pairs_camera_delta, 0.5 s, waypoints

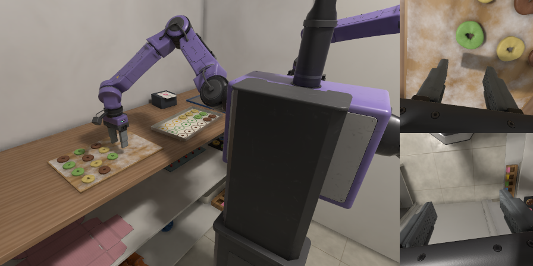R 379 -140 863, -2 89 46, -82 -27 50, 94. L -330 37 949, -1 88 47, -83 -27 49, 53. Base. Camera 534, 2 -89 -46

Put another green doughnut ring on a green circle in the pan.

R: position x=+0 y=+0 z=+0 | L: position x=-22 y=+19 z=-32 rotation rx=-0.3 ry=-0.1 rz=+0.2 | base forward=+0 left=+0 turn_left=+0.0
